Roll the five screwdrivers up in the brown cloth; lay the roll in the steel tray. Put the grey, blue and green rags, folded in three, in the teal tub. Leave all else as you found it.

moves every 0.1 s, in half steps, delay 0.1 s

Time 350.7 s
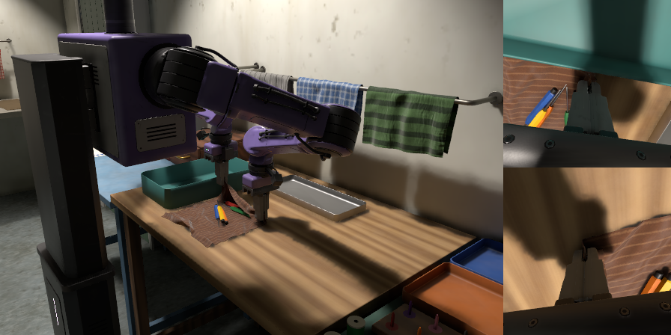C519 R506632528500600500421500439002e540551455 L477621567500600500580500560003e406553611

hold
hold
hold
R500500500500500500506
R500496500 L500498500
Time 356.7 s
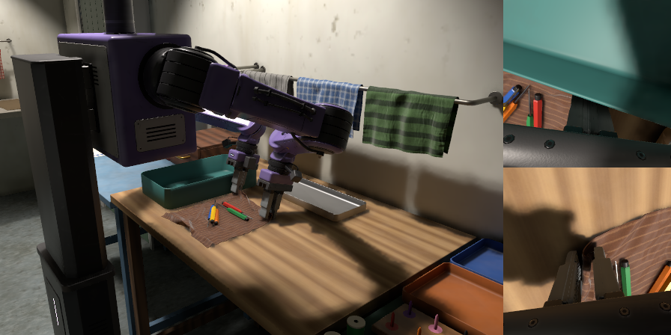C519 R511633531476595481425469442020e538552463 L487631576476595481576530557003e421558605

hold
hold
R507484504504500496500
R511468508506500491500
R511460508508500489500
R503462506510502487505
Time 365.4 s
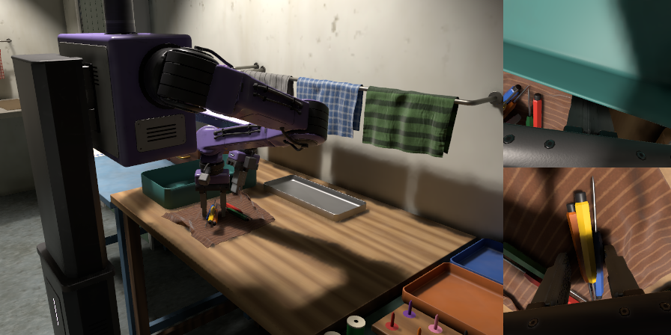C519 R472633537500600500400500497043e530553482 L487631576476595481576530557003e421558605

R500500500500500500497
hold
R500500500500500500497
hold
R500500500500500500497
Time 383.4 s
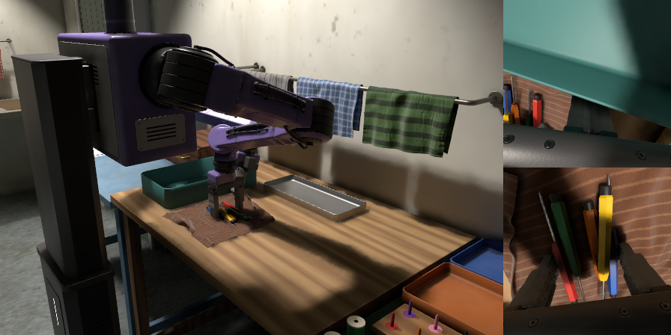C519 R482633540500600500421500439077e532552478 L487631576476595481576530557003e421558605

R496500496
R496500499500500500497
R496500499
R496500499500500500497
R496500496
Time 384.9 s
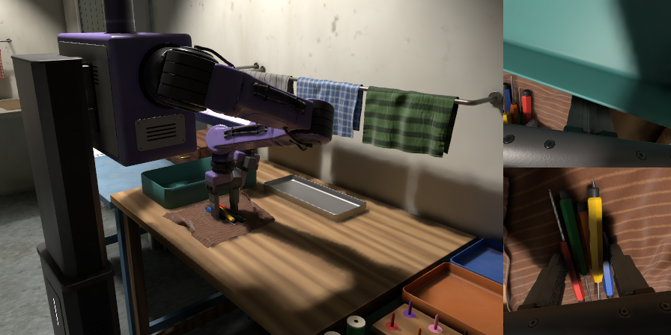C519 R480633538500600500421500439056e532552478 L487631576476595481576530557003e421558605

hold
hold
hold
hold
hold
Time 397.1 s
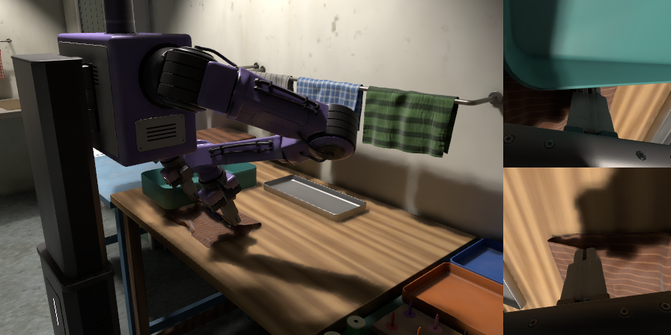C519 R488627510534590526429543445002e539553455 L457627553535590527572456554003e392562607

R490522493508500491500 L493520496506500491500
L497510497
L500502500501500499500
hold
L500500500
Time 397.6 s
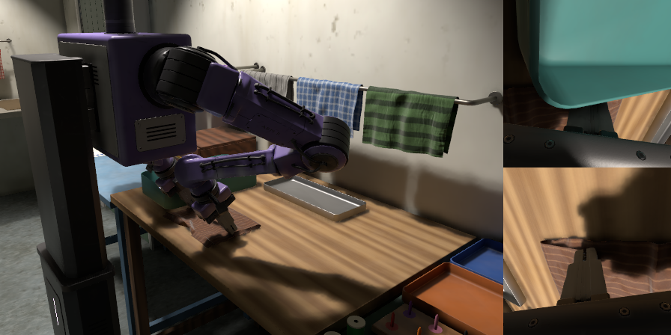C519 R487631508540586531431550447002e536558456 L455631552540587530569450552003e391565605

R500500500500500500518 L500500500500500500517
hold
hold
hold
hold
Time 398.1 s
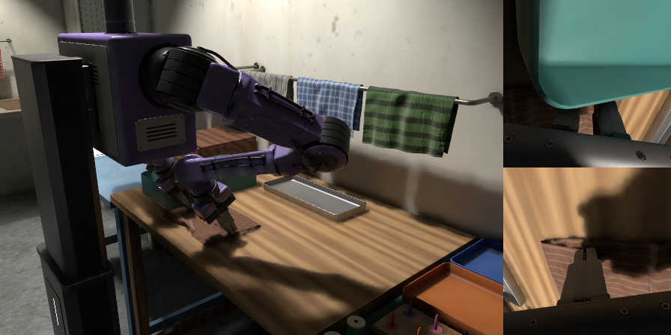C519 R487631508540587531431550447002e536558456 L455631552540587530569450552020e391565605

hold
R499498499499500501500 L499498499499500501500
R496490496493500507500 L494488494493500510503
R490480493489500514500 L487478490487500518500
R486478489485500518500 L482476485480500526500
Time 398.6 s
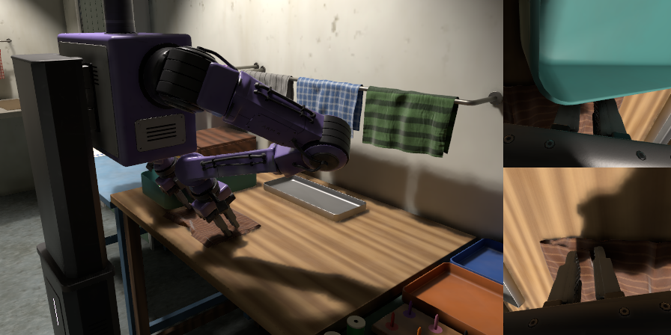C519 R486630508538588528430547446020e537558456 L455630551537589528570453554023e391564606

R484482487483500523503 L477482480478500528500e499486507
R483488486483500523500 L473488476476500530500e501490507
R482492487483500523500 L472492475476500530500e504492504
R479494485482500521500 L470496473480500526500e507496504
R477496483482500521500 L472500475485500521500e504498501
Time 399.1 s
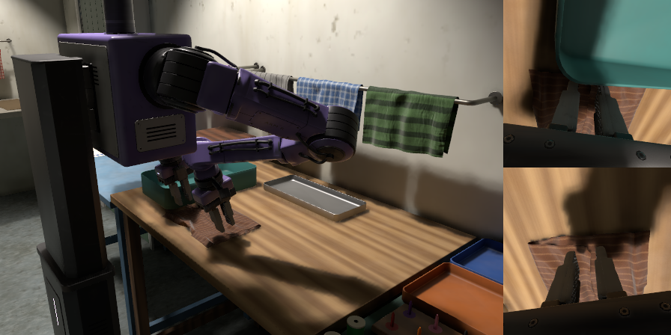C519 R482627505520597516423526441023e540552454 L448627546515598511578482560023e392561608

R473502479483500523500 L472504475486500517500e504500499
R470506476483500523500 L472508475487500516500e503504497
R464512471483500523500 L473514473489500514500e501508496
R463516469483500520500 L474516475490500513500
R473514476489500514500 L483512483493500510500
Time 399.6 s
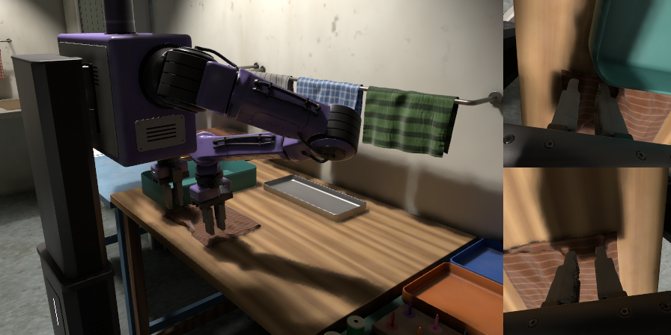C519 R476628500505600504421506439023e540552452 L443628541503600502580496560023e392562607

L490506493
R497502497
hold
hold
R497508497 L497508497
R497516494e494514492 L494516494
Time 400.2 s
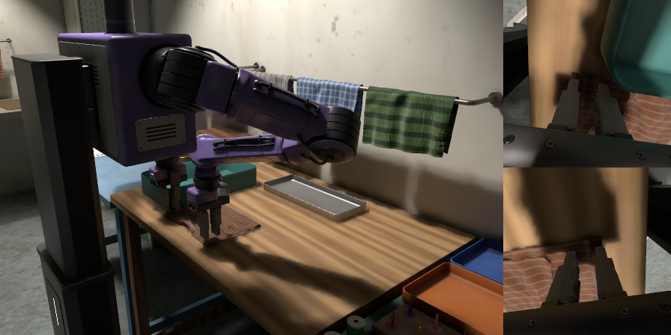C519 R473630498500600500421500439023e539553452 L441629539500600500580500560023e393562607

R497522494 L494520494
R499520496 L497518494
R500516497 L500516497
R501512499 L500514500
R500508500
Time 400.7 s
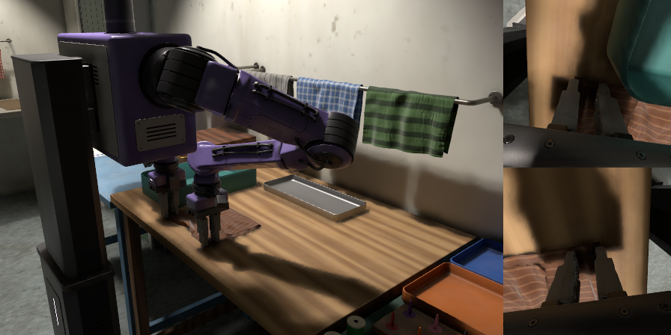C519 R473634497500600500421500439023e538555451 L440634538500600500580500561023e393564606

R500504500500500500497 L500504500500500500497
R501502501
R503502503500500500497 L503500500500500500497
L504500501500500500497
R503502503500500500497
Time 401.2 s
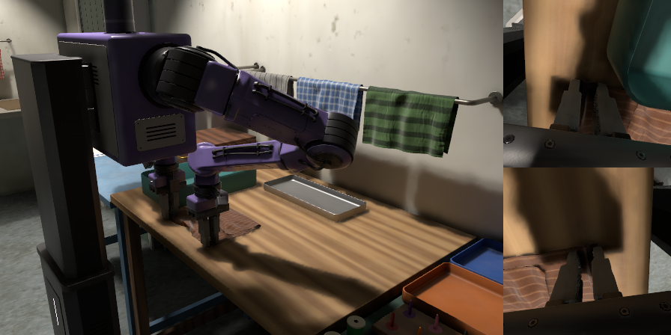C519 R473634497500600500421500439017e538555451 L440634539500600500580500560017e393564606

R506502503 L503500503500500500497
R506502503500500500497 L503500503
L503500503500500500497
R503502503500500500497 L503500503
R504502504 L503500503500500500497
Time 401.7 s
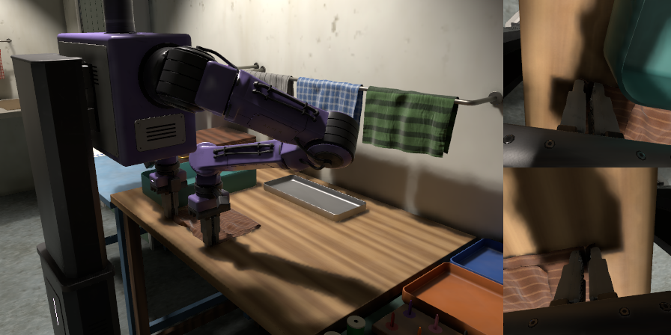C519 R473634497500600500421500439007e539555451 L441634539500600500580500560011e393564606

R504502504500500500497 L504500504
hold
R504502501500500500504 L506500503500500500497
R504502501
R506502503500500500497 L504500501
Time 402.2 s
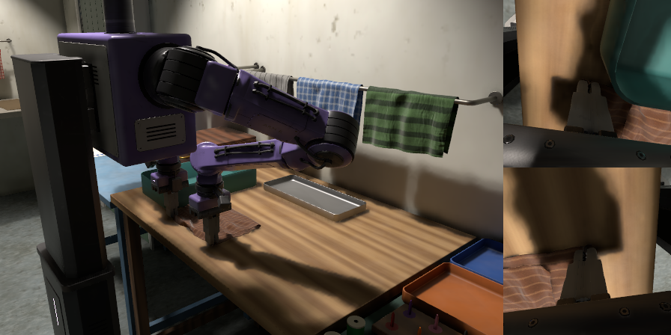C519 R474634498500600500421500439003e539555451 L442634540500600500580500560002e393564606

R506502503 L503500503
R506502503 L503500503
R504502501500502500506 L503500503500500500506
hold
hold
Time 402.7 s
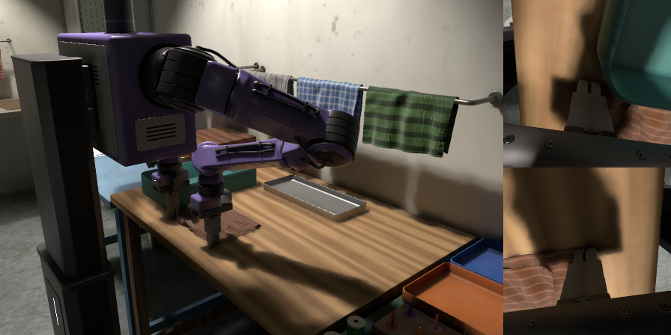C519 R475634498500600500421500439002e539554450 L442634540500600500580500560002e393563606

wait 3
R506490503493500507500 L504490504493500507500e500496503
R510478504487500516500 L507478507487500516500e506488508
R514470508483500523500 L511470511483500523500e513480513
R513468510483500523500 L514468511482500524500e518478513
R514468511485500521500 L516468513483500523500
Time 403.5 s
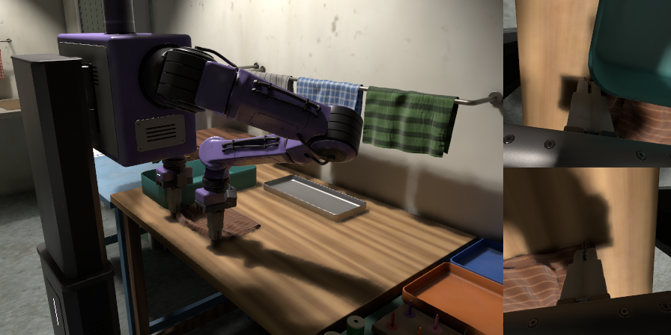C519 R476631499492600494421490440002e540551449 L443631541493600494579509560002e394562608

R514470511483500520500 L514470511483500520500
R517470514483500520500 L516470513485500518500
R517472514485500518500e504486501 L518472513485500518500
R518474515487500518500 L520474514486500520500
R521476515489500517500 L521476515486500517500
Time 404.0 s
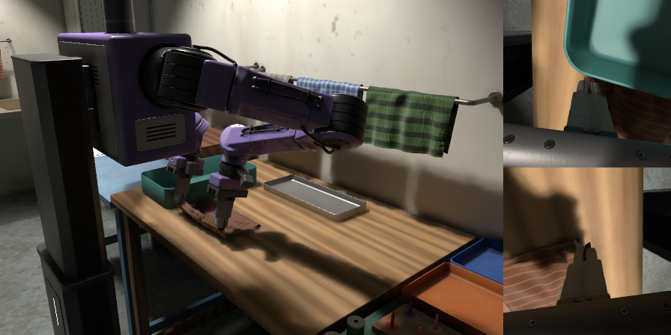C519 R480625502477595482424470442002e542546449 L447624544477596482576529558002e399557610

R523478517489500514500 L523478517489500514500
R524480518490500513500 L524480518492500511500e520494503
R524482521492500511500 L524482518493500510500e520496500
R526486520493500510500 L527486521493500510500
R527490521493500507500 L527490521493500510500
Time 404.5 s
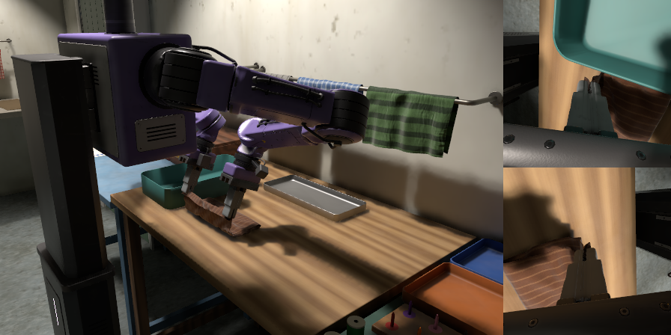C519 R485620506466590474428457445002e543543450 L452619548466591474572542555002e404555611

R527496521493500507500 L527496521494500509500
R527500521493500507500 L527498521496500507500
R527500521494500509500e497506514 L527500521494500506500
R527500521496500507500e497508511 L527500521494500506500
R526500520497500506500 L527500521494500506500
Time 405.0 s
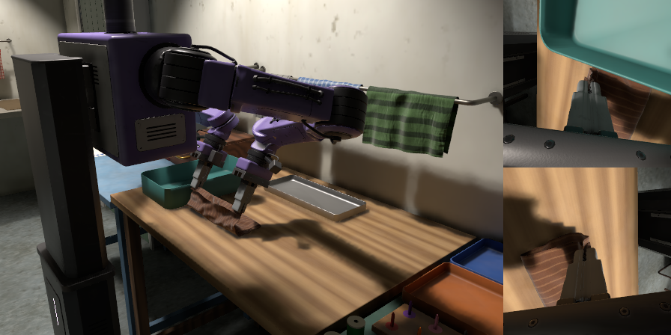C519 R491618511461587469431450447002e543542454 L458618552460587470569550552002e409553610

R518500513497500503500 L520500514
R510500507
L501500501
hold
hold
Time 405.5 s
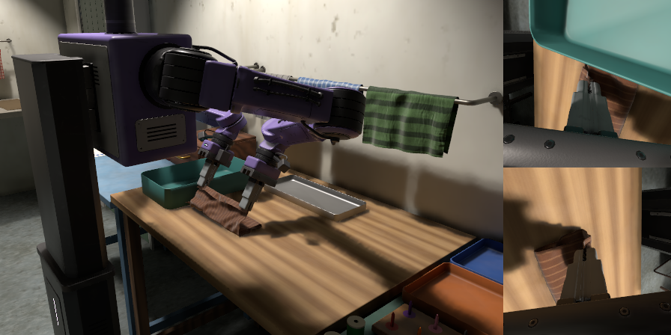C519 R495618513458585468433447448002e542543456 L462618555458585468568553551002e412553610

hold
hold
hold
hold
hold
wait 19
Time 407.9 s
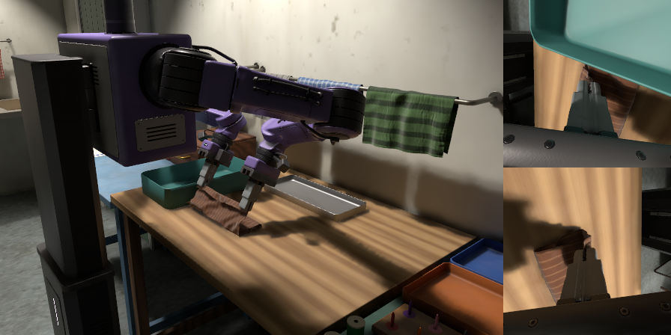C519 R495618513458585468432447448002e542543456 L462618555458585468568553551002e412553610

hold
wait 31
R509502506497500506500 L509504506497500506500
R516506513494500509500 L516506513494500509500
R520510517492500511500 L523510517493500510500e521510490
R521512518492500511500 L523510517492500509500
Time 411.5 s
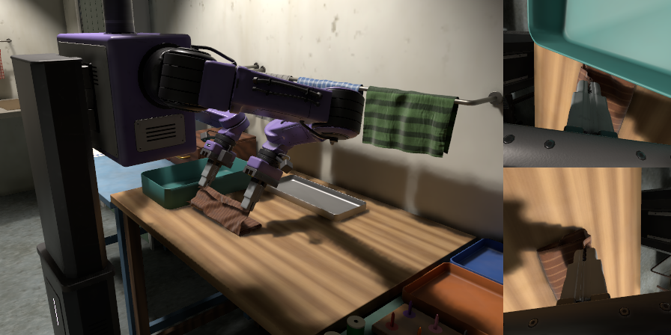C519 R496619514456583466434444449002e542543457 L464619557455583466566556550002e414553609

R521512515493500510500 L520512517490500510500
R520512514493500510500 L518512515492500511500
R520514514492500509500 L518514515493500510500
R518516515492500509500 L520516514493500510500
R518518515492500509500 L518518515493500510500
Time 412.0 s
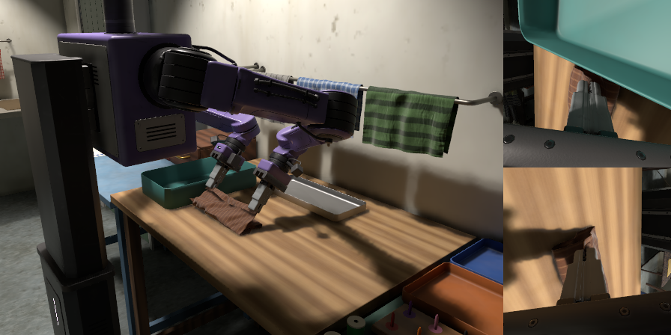C519 R501622518449577461439436453002e540545463 L468622560449577461561564546002e419555607

R517518514493500510500 L517518514493500510500
R517520514493500510500 L516520513493500510500
R517520511494500509500 L516520513494500509500
R510514507 L510514507
R503506503497500503500
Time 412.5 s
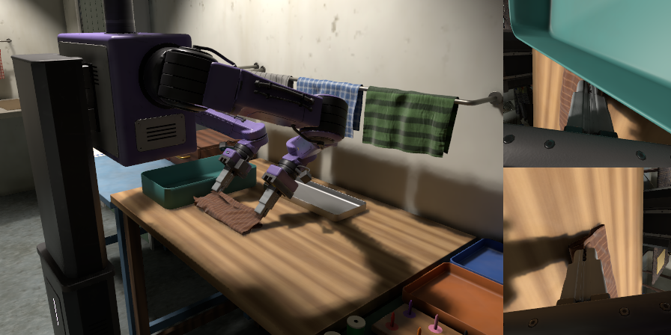C519 R505626521444570457444429457002e537549470 L472626563443570457556571542002e426557603

R500500500 L500502500500500500500
hold
L500500500
R499498499 L499498499
R493490493504500496500e508496483 L491490494503500497500
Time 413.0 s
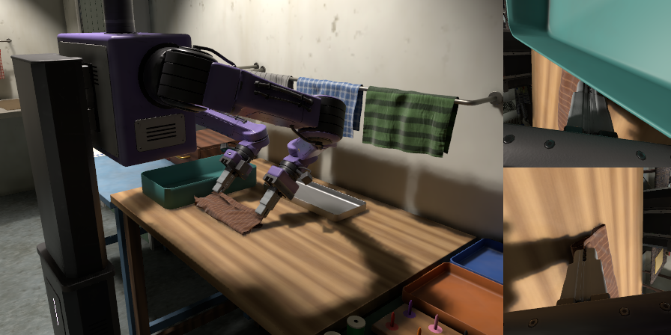C519 R505627521443570456445428458002e537549471 L473626563443570457556572542002e427557602

R483480486507500493500e514492469 L483480486504500493500
R476474482508500489500 L476474482507500490500
R470474479508500489500 L472474478508500489500e461494520
R472478478508500489500 L472476478508500489500
R470480476510500490500 L472478478508500489500
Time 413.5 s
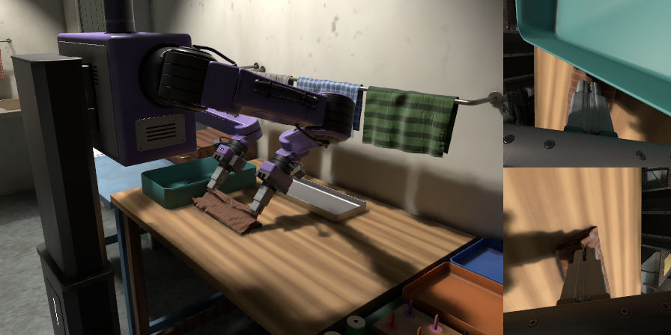C519 R501622518448576460440435454002e539547465 L468622560448576460560566545002e422555606

R470482476508500489500 L470482476508500489500
R469484475508500489500 L469484475508500489500
R469488475507500490500 L466490475508500489500
R467492476508500491500e504496473 L467492476507500490500e468500507
R466496475508500491500e503500475 L466496475507500490500e469504506
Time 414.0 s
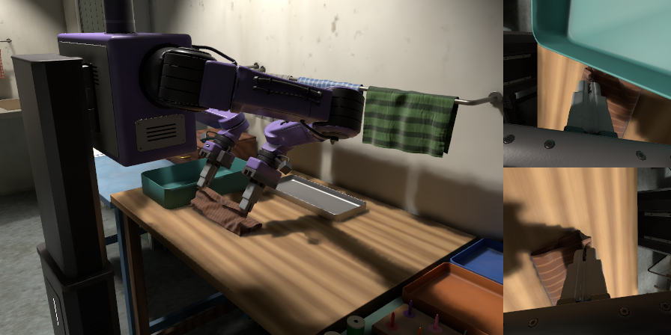C519 R494619513455583466434444450002e542543458 L461619555455583466566556550002e413554609

R466498475507500490500e503502477 L467498473507500493500e470504504
R467498473506500491500 L467500473507500493500
R467500473504500493500 L467500473506500494500
R467502473 L467502476503500494500
R467506476503500497500 L467504476501500496500
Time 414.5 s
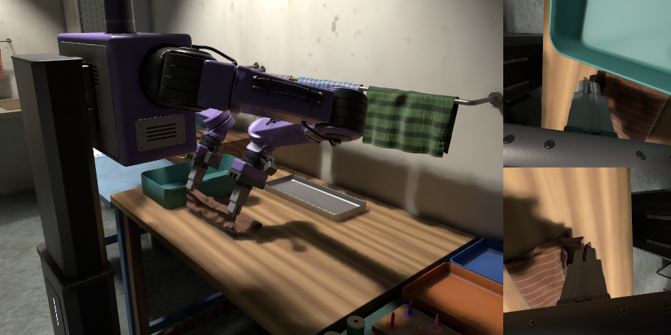C519 R486619507461587470431451447002e543543452 L454618549461587470569549552002e407554610

R467508476503500497500 L467508476503500497500
R470508476503500497500e497512489 L470510476503500497500
R479506482 L479506482
hold
hold
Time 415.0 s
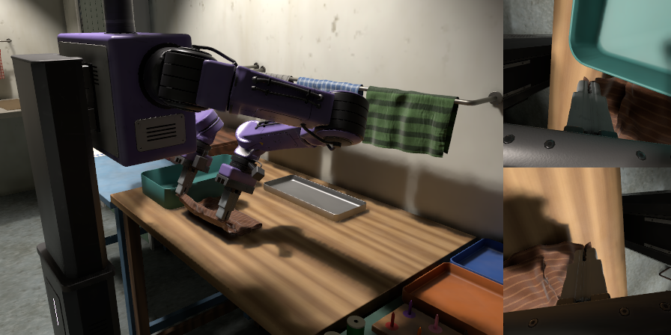C519 R480620502463588471430453446002e542544450 L447620544463588471571547553002e403555611

hold
hold
R501496501 L501496501
R503490500499500501500 L501492501499500501500
R504488501497500503500 L503488503497500503500e500500500
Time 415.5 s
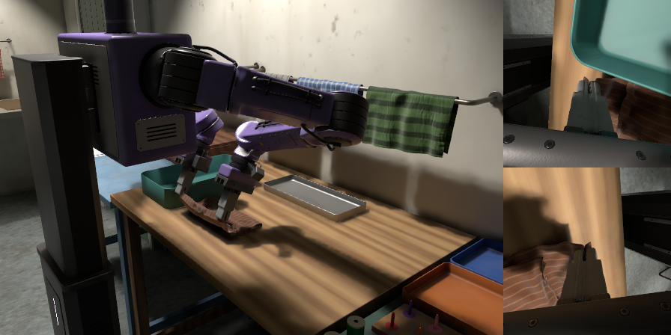C519 R480620502463588471430453446002e542544450 L447619544463588471571547553002e403555611

R504488501 L503488503
R503488503497500503500 L503488503497500506500
R503488503497500503500 L504488504
R506488503497500506500 L504488504496500504500
R506488503 L504488504497500503500
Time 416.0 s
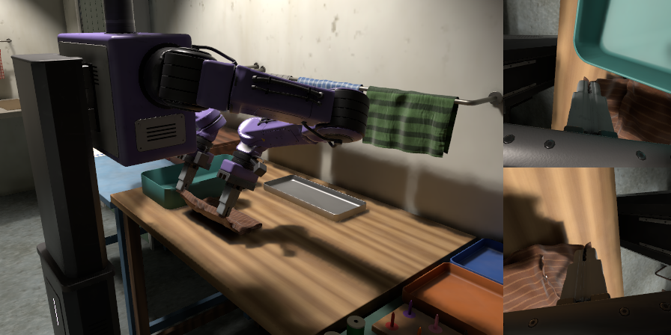C519 R481617502460586469431450448002e543543451 L448617545460586470569550552002e404554611

R506488503497500503500 L504490504497500503500
R504490504497500503500 L504490504497500503500
R504490504 L504490504497500503500
R506490506497500503500 L504488504499500504500
R506488506497500503500 L506488503499500504500
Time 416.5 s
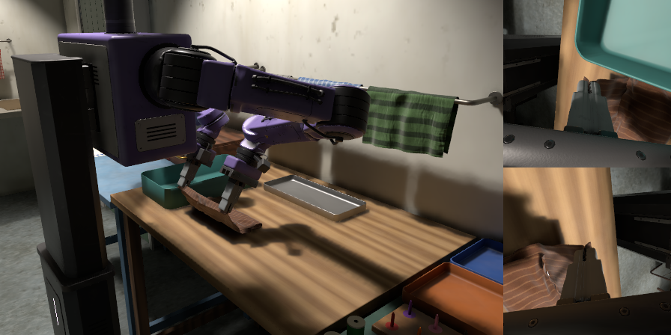C519 R482615503458585468433447448002e543542451 L449614546458585467568553551002e405553611

R507490504497500503500 L507490504
R507490504499500504500 L507490504497500503500
R507492504 L506492506
R504494504499500501500 L504494504
R501496501
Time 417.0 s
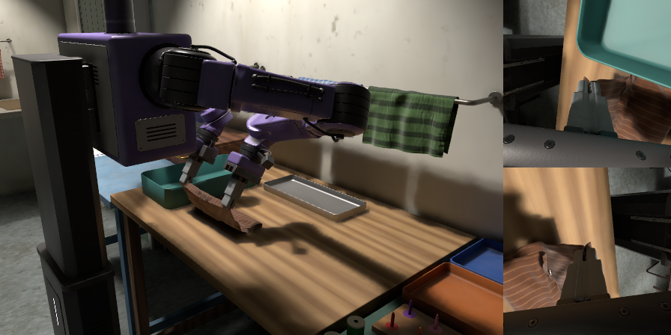C519 R484612504456583467434445449002e543540451 L451612547456583466567555550002e407551612

hold
hold
hold
R501498501 L503496500499500501500
R504494501499500501500 L504492501
R506492503 L504490504
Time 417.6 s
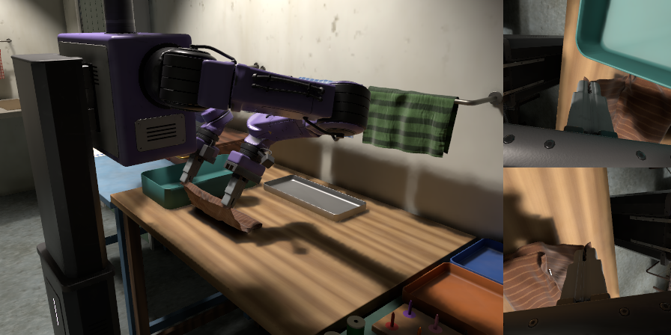C519 R484612505456583466434444450002e543540452 L451612547456583466566556550002e407551612

R506490503 L504492504499500501500
R504490504499500501500 L504492504
R504490504 L506492503
R504490504 L506490503499500501500
R506490503499500501500 L506490503e500502500
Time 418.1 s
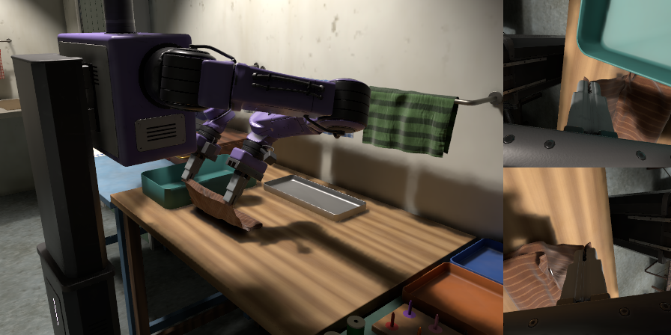C519 R485610505455582465435443450002e544539452 L452610548455582465566557549002e408550612

R506492503 L504490504500500503500
R504492504499500501500 L504490504500500503500
R504490504499500501500 L504492504
R504490504 L504492504499500501500
R504494501500500503500e499504499 L503494503
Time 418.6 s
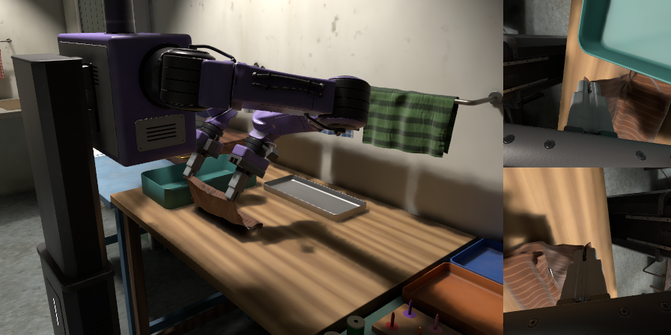C519 R486608506454582465435442451002e544537453 L453608549454581465565558549002e409549612

Re499508496
hold
hold
hold
hold
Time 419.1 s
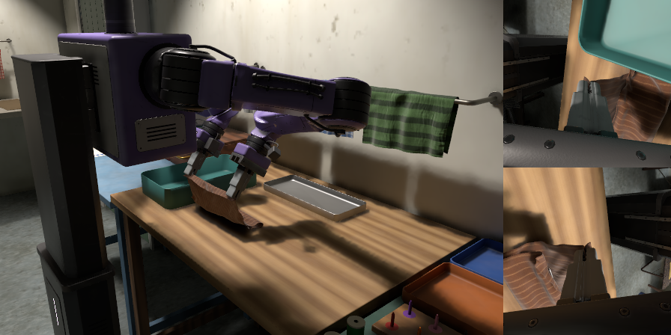C519 R487607507453581465436441451002e544538452 L454607549453581465565558549002e409549612

R503496503 L501498501
R504494504 L506494503
R507492507 L507492504
R509490506 L509490506
R509490506 L507490507
R507490504 L509490506
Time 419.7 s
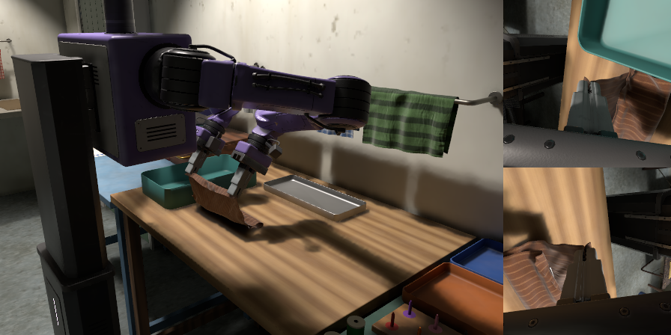C519 R488606508453581465436441451002e544537453 L455606550453581465565559549002e410548612

R507492504 L507492504
R507492504 L507492504
R507492507 L506492506
R507490507 L507492507
R507490507 L507492507
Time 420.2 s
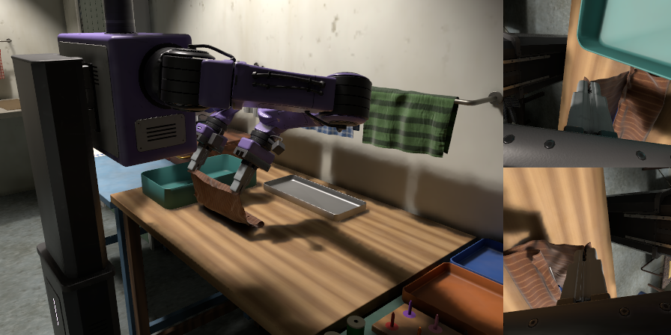C519 R489604509453581465436441451002e544536453 L457604551453581465565559549002e411547613

R507492504 L509490506
R507492504 L507490504
R507492504 L507492504
hold
hold
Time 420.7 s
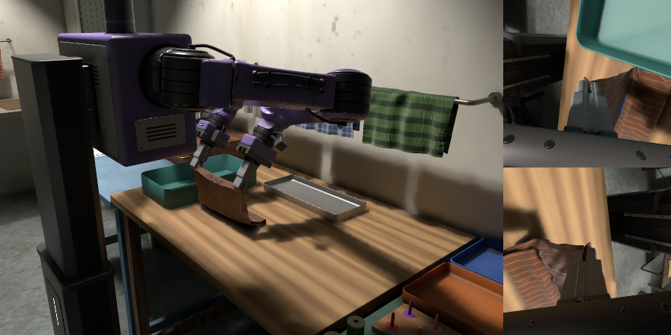C519 R491602510453581465436441451002e544534454 L458602552453581465565559549002e412545613

hold
L500498500
hold
R501498501 L501498501
R510498507 L510500507
